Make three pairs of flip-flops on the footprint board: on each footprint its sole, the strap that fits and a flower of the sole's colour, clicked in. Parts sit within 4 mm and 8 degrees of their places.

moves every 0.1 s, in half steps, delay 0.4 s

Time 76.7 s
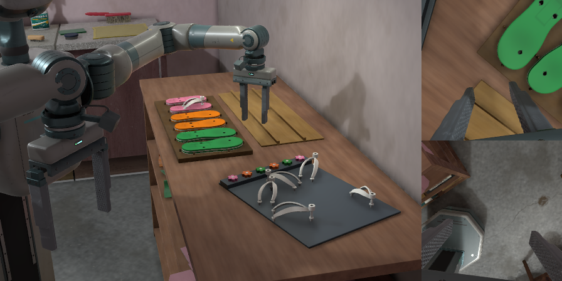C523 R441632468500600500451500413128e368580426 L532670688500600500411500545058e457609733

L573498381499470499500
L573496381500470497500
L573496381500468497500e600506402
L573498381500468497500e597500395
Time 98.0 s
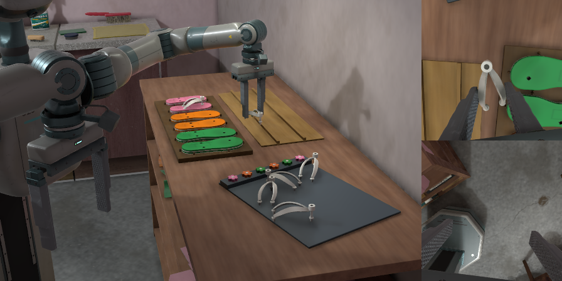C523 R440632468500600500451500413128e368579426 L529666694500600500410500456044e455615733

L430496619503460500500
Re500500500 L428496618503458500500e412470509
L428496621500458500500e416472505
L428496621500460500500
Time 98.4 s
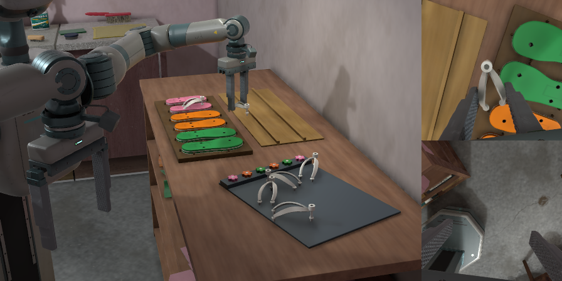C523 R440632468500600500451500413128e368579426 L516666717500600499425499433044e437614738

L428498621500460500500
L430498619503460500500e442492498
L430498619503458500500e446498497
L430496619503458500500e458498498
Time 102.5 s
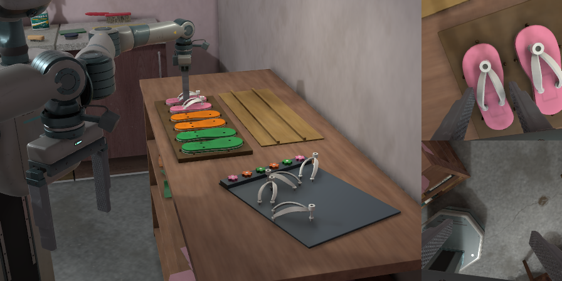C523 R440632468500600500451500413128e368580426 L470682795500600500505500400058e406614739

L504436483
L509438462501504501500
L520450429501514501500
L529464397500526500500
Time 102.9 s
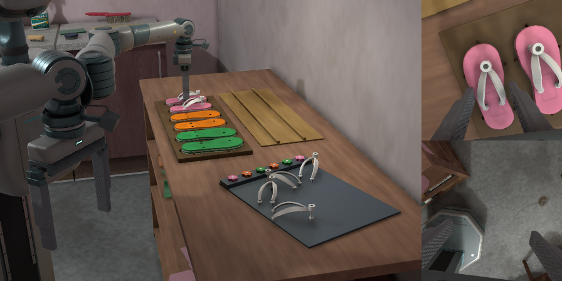C523 R441632468500600500451500413128e368580426 L471681795500600500505500400058e406614739

L535478375499536499500e469496495
L537488365497542500505e479506497
L539494361497544500500
L539496361497546500500
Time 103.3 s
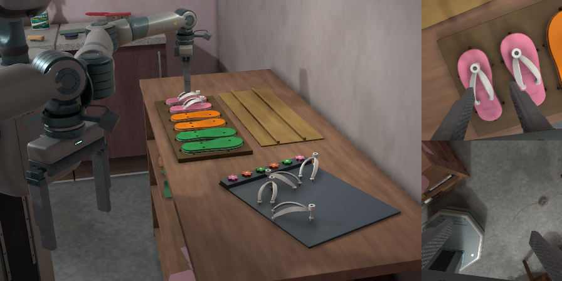C523 R440632468500600500451500413128e368580426 L473671788500600501501501400058e404609739

L541500359497546500500e513504502
L541500359497546500500e518504502
L541500359497546500500e531508505
L541500359497546500500e537506505
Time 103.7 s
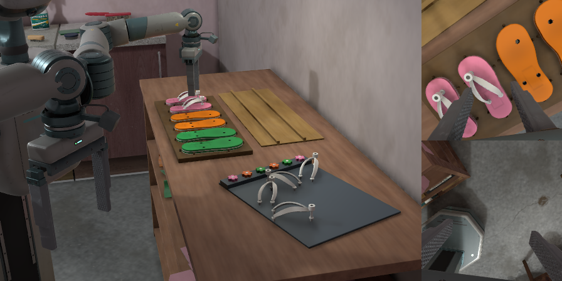C523 R441632468500600500451500413128e368579426 L480669766500600501478501403063e400609739

L541498359497546500500e548504506
L541500359497546500500e561502505
L541498359500546500500e571500504
L541498359500546500500e581504503
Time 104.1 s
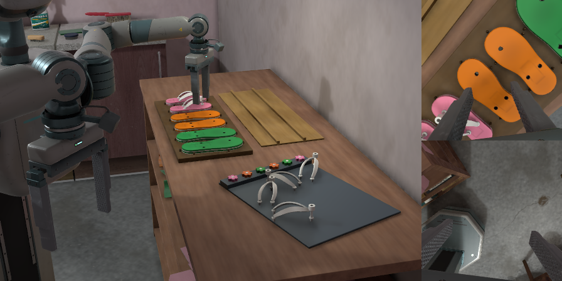C523 R440632468500600500451500413128e368580426 L487669742500600501453501412063e402609739

L539498361499546501500
L539498361497546500500
L540498362497546500500
L539498361497546500500e616502485
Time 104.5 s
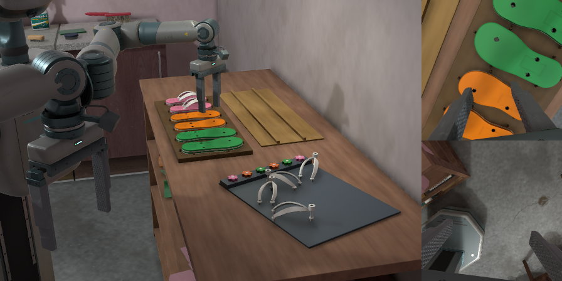C523 R440632468500600500451500413128e368580426 L494669722500600501433501425063e411609740

L540498362497546500500e629510476
L539500361497546500500
L540498362499546499500
L540498362500546500500
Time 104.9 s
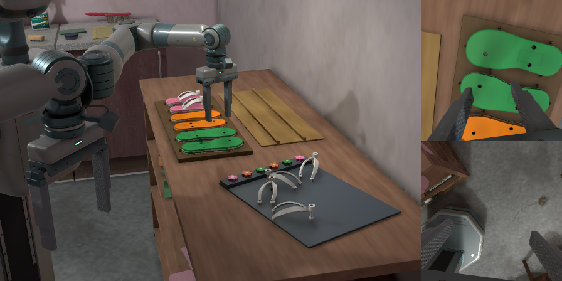C523 R440632468500600500451500413128e368580426 L501669698500600501416500446063e428609740

L540498362500546500500
L539498361500546500500
L539498361499546499500
L539498361497546500500
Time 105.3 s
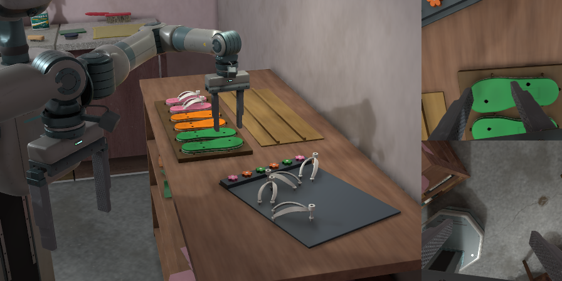C523 R441632468500600500451500413128e368579426 L509670675500600500404500470063e450610735

L540498362497546500500
L539498363497542500500
L539498363499532499500
L539498363499522499500
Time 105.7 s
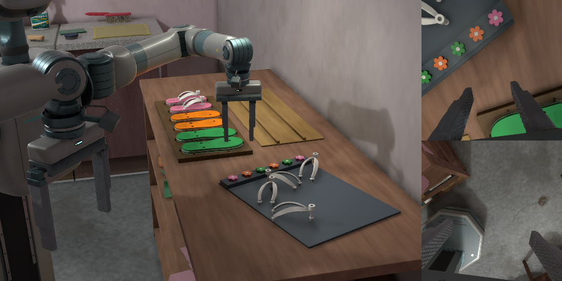C523 R441632468500600500451500413128e368579426 L517670649500600501400500501063e474611724

L539500363e598504378
L537502368e586500377
L534506382
L528512400
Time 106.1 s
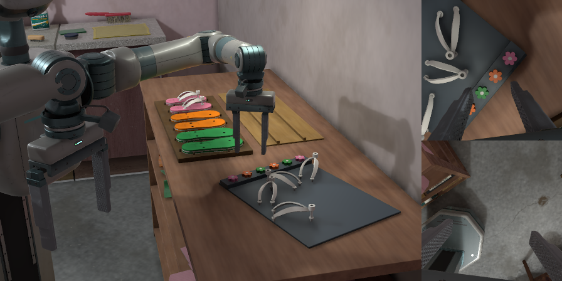C523 R440632468500600500451500413128e368579426 L524670626500600500403500523063e495612708

L518520430
L512526457
L505520479
hold
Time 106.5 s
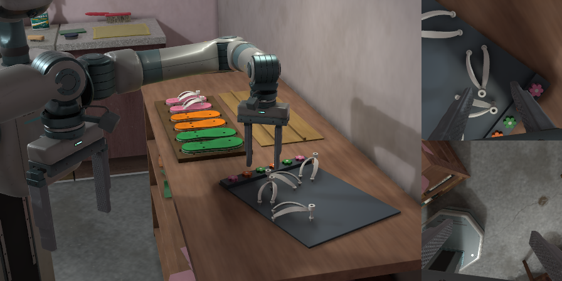C523 R440632467500600500451500413128e368580426 L531670606499600500404499527063e510613688

hold
hold
hold
hold
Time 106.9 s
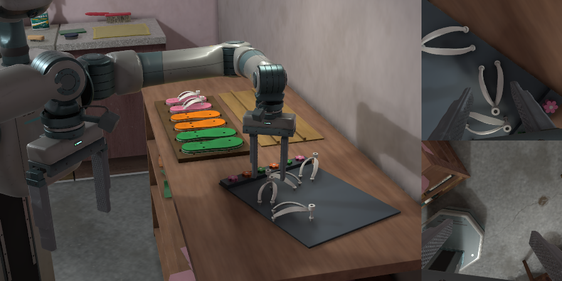C523 R440632468500600500451500413128e368580426 L534674596500600500404500527063e514614679

hold
L498500504
hold
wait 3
L497514500
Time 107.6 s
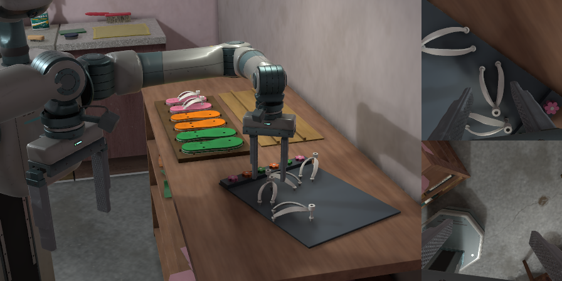C523 R440632467500600500451500413128e368580426 L534674596500600500404500527063e514615679

L497530500
L497546500
L499548501
L499544501
L499536501
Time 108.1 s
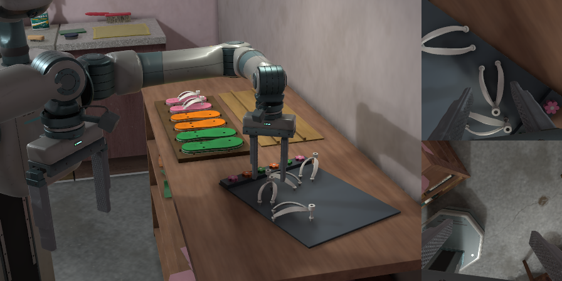C523 R440632467500600500451500413128e368580426 L534675597500600500404500527063e514615679

L499522501
hold
hold
L497498500500500500460
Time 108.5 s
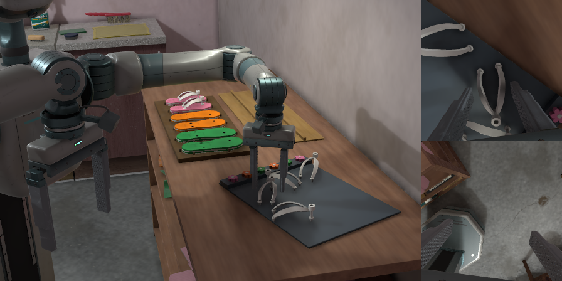C523 R440632468500600500451500413128e368580426 L534683597500600500404500527063e514618679

L497498500500500500460
L497498500500500500460
L499498501500500500490
L499498501500500500490
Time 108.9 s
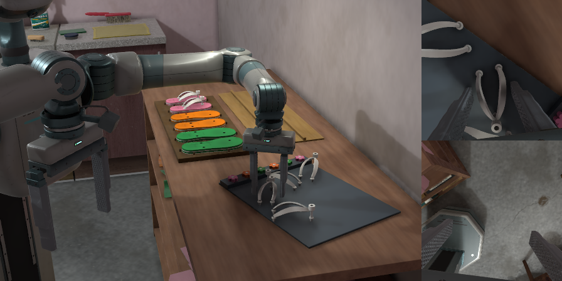C523 R440632468500600500451500413128e368580426 L534686597500600500404500527063e514620680

L499498501500500500490
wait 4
L499474501
L499448501
L495420510
L489410523500502500500e495458515
L479416554500510500500
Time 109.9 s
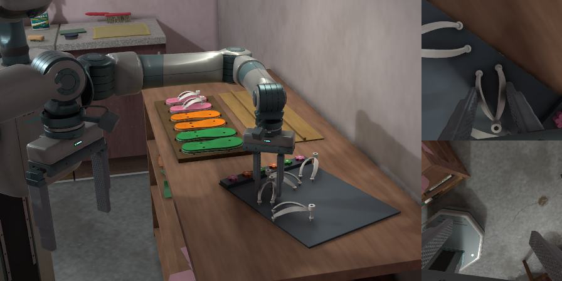C523 R440632468500600500451500413128e368580426 L534686597500600500404500527046e514620679

L471432585500518500500
L463454611500526500500
L457474626501530501500
L454488632501532501500
